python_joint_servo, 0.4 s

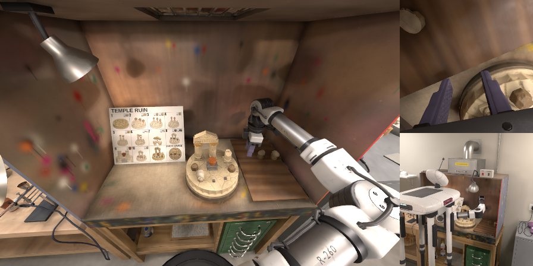R joints 75 98 -82 93 -81 98 -61, 710 -254 989, -1 1 -100, -98 19 1, 41. Torso joints 627. Base. Head -2 36. Camera 257 -4 1434, 80 -3 -59, -4 -100 0
arm.servo_j([1.316, 1.702, -1.430, 1.619, -1.419, 1.712, -1.057])
arm.gripper.move(0.041)
torso.move(0.627)
base.move(0.000, 0.000, 0.000)
head.move(-0.039, 0.636)

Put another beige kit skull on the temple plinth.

arm.servo_j([1.231, 1.661, -1.477, 1.289, -1.504, 1.691, -1.750])
